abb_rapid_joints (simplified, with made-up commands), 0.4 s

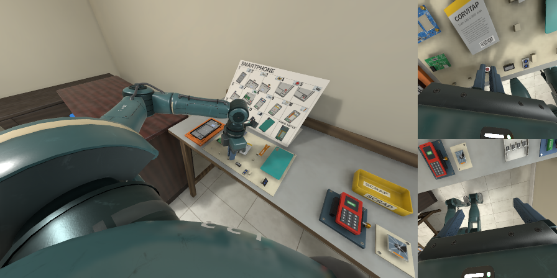R joints 113 77 -81 119 -69 114 -133, 331 -340 259, 0 0 -100, 0 -100 0, 110. L joints 76 55 -86 109 80 -85 20, 430 238 19, 0 -1 -100, -56 -83 1, 11. Torso joints 350. Base. Camera 91 56 460, 54 49 -68, 67 -74 0
T_ROB_R: MoveAbsJ [112.8,76.8,-81.4,119.1,-69.2,113.8,-132.9], v10, fine, tool0;
T_ROB_R: g_MoveTo 110.0;
T_ROB_L: MoveAbsJ [75.6,54.7,-85.7,108.8,80.0,-85.2,20.1], v10, fine, tool0;
T_ROB_L: g_MoveTo 10.8;
Set_torso [350.3];
Set_base [0.0,0.0,0.0];

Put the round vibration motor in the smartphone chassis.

T_ROB_R: MoveAbsJ [112.6,77.0,-81.6,119.3,-69.4,113.5,-132.9], v10, fine, tool0;
T_ROB_L: MoveAbsJ [77.0,59.6,-83.5,108.7,82.7,-87.1,4.7], v100, fine, tool0;
T_ROB_L: g_MoveTo 9.0;
Set_torso [352.6];
Set_base [-0.1,-0.1,0.0];
